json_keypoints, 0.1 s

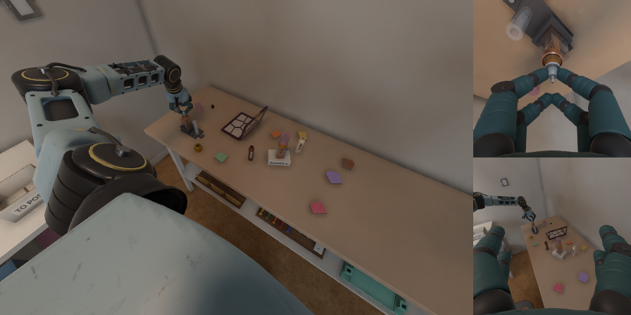R 447 -172 473, 25 95 -17, 96 -27 -11, 112, tips 19 -66 131, 19 66 131, -19 66 131, -19 -66 131. L 427 650 119, 22 26 -94, -76 65 1, 7, tips 19 12 131, 19 -11 131, -19 -5 130, -19 5 130. Base. Camera 108 50 621, 44 39 -81, 66 -75 0
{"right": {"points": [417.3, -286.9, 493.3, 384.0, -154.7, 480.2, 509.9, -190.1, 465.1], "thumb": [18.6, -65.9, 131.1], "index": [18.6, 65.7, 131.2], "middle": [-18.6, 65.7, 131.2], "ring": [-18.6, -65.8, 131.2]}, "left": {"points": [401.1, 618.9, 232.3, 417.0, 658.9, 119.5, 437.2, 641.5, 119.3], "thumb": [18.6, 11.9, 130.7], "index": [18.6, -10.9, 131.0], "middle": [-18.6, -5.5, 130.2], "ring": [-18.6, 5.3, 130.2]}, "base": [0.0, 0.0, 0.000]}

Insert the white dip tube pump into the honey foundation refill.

{"right": {"points": [417.4, -286.7, 493.2, 384.1, -154.6, 480.2, 510.1, -189.9, 465.2], "thumb": [18.6, -65.8, 131.2], "ring": [-18.6, -65.7, 131.2]}, "left": {"points": [400.8, 618.6, 236.7, 419.2, 656.4, 123.9, 434.4, 643.4, 123.7], "thumb": [18.6, 2.8, 127.1], "index": [18.6, 4.5, 124.4], "middle": [-18.6, 7.3, 123.8], "ring": [-18.6, -7.4, 123.8]}, "base": [0.0, -0.1, 0.000]}
